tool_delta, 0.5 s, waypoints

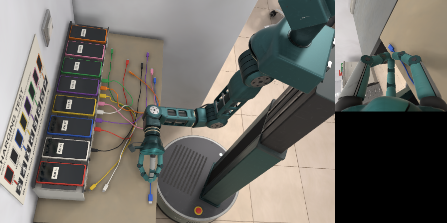R 132 1178 354, 3 54 -84, -2 84 54, 6, tips 0 -11 153, 10 6 152, -10 6 152. Base. Camera 1228, 15 87 47, 99 -17 0

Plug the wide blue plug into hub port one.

R495504525500498499501t500500500i500500500m500500500 B500500500
